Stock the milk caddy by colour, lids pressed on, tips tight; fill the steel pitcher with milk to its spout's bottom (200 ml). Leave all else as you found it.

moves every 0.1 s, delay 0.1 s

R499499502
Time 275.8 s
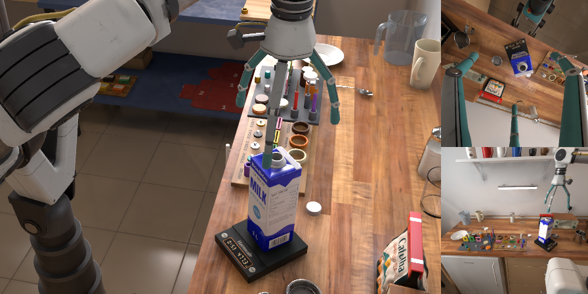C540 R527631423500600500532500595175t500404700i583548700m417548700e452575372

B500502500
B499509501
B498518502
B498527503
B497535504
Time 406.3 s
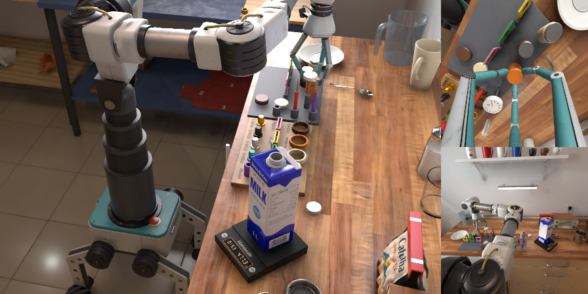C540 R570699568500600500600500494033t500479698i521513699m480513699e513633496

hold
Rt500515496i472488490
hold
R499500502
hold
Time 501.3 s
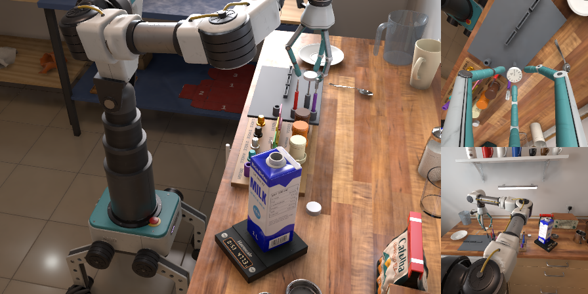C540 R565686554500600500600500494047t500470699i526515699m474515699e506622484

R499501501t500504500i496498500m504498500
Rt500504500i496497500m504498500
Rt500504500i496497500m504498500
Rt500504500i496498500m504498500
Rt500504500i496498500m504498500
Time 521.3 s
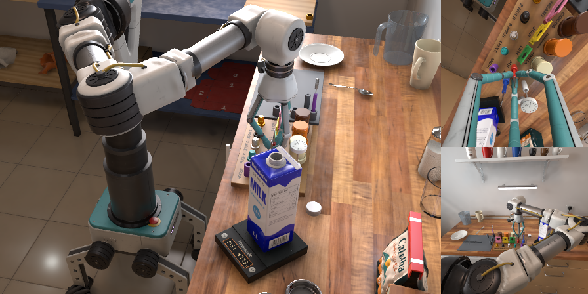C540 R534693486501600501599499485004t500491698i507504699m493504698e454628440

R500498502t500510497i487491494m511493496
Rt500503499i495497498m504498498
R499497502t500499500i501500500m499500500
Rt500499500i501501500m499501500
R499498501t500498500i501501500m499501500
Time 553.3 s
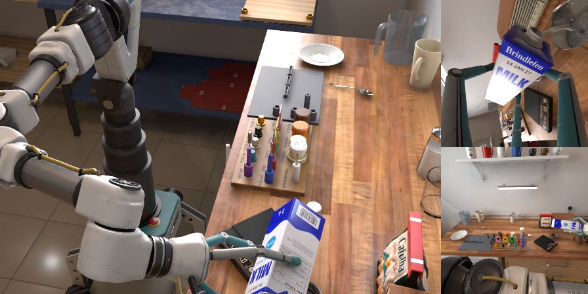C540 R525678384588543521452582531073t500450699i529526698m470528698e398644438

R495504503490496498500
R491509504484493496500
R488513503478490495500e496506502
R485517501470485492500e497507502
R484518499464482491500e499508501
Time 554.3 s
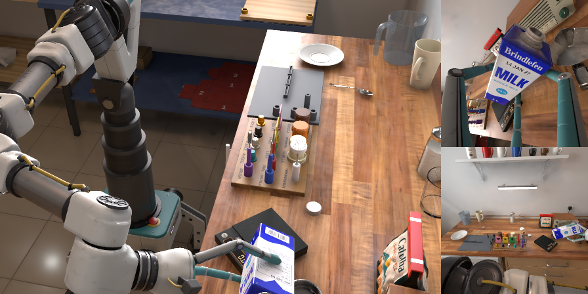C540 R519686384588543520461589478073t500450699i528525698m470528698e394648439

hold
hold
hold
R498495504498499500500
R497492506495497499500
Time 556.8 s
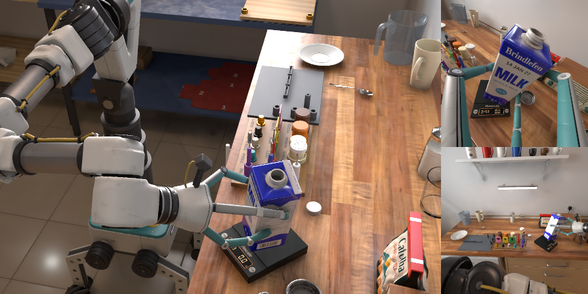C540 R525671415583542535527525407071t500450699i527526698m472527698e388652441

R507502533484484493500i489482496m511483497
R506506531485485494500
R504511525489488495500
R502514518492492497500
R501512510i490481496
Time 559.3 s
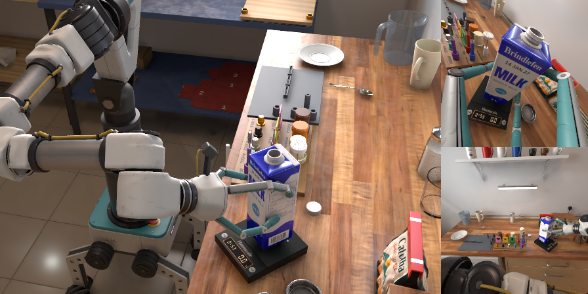C540 R528678427578545543547503412071t500449699i527524698m473526698e390651441

R499505503
R498506502
R499506502e502505500
R499506502i492478496e502505500
R499497502e502499499
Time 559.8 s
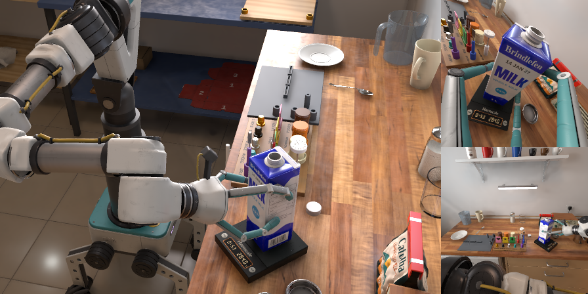C540 R528680427578544544547503412070t500449699i528524699m473526698e390652441

Ri491478496m507483498
hold
hold
R498497501
hold
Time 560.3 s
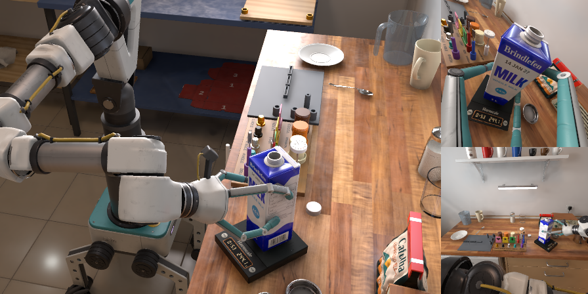C540 R528680427578545544547504412071t500449699i528523698m473526698e390651441

hold
Rt500516499i493490498m505491499
R499497502t500503500i499498500m501498500
Rt500499500i501500500m499500500
Rt500499500i502500500m499500500
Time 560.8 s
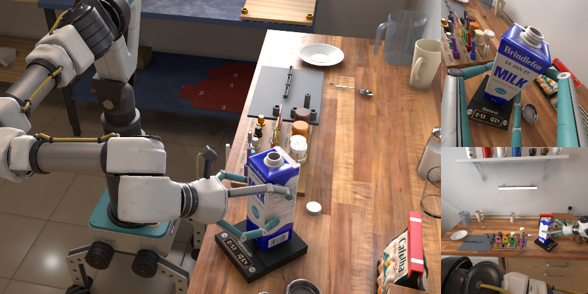C540 R528680427578545544547503412074t500446699i528525699m472527699e390651441

Rt500499500i503500500m498500500
Rt500499500i503500500m498501500
Rt500494500i512503500m488502500
Rt500487500i524506500m477506500
Rt500484500i531509500m474508500
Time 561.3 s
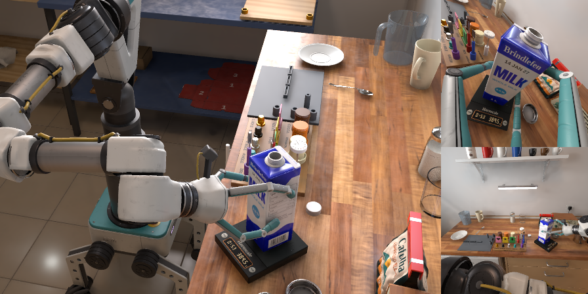C540 R528679427578544544547503412095t500438700i541528699m460530699e390651441

R496497500t500484500i522508500m479506500
R491494497t500487500i512506500m486505500
R484489493t500494500m493502501
R478484489t500499500i501501501
R474476487t500503500
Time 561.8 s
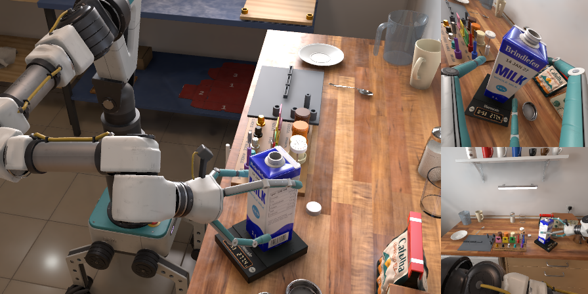C540 R524677425578544543547503412139t500421700i565537699m436537700e388652441

R472469486t500504500
R474464487t500504500
R478462490
R484467493
R489473495
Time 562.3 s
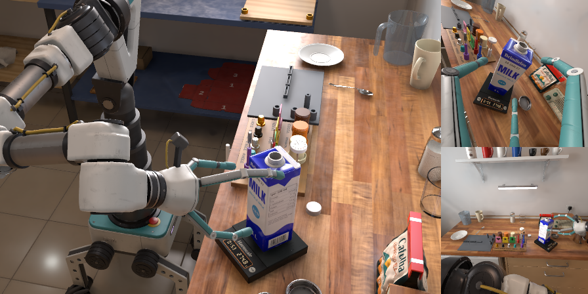C540 R515665420578544543547503412135t500426700i564537700m436537700e385653443

R493482498
hold
R498495501
hold
hold
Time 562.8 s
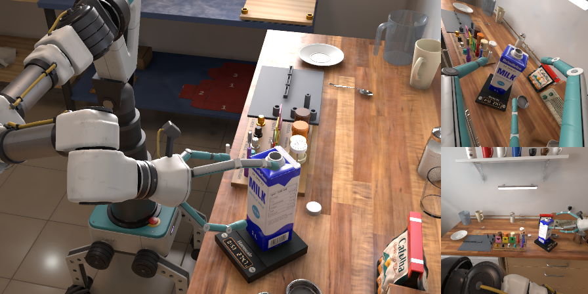C540 R513660419578545544547503412135t500426700i564537700m436537700e386652442

hold
hold
hold
hold
hold
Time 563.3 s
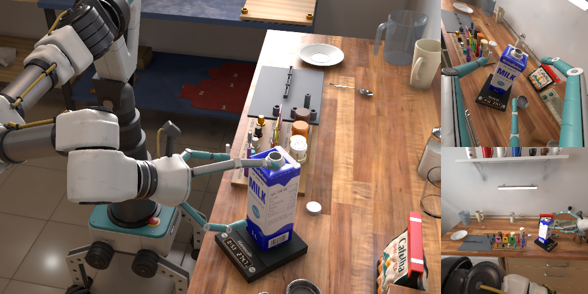C540 R513660419578544544547503412135t500426700i564537700m436537700e386652442

hold
hold
hold
hold
hold
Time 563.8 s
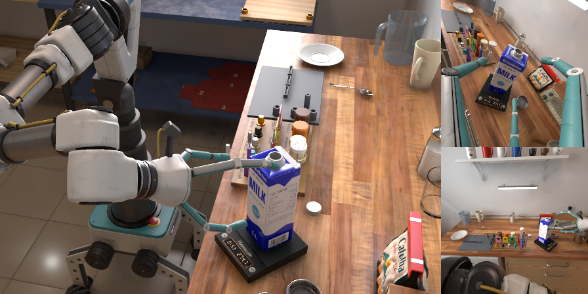C540 R513660419578544544547503412135t500426700i564537700m436537700e386652442

hold
hold
hold
hold
hold
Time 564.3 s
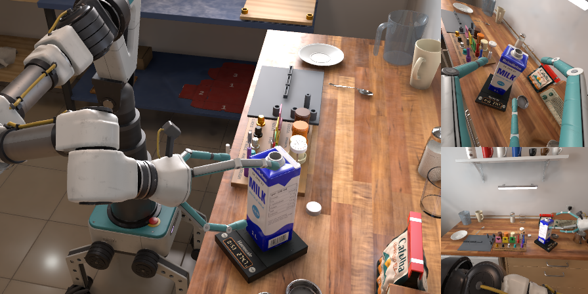C540 R513660419578544544547503412135t500426700i564537700m436537700e386652442

done
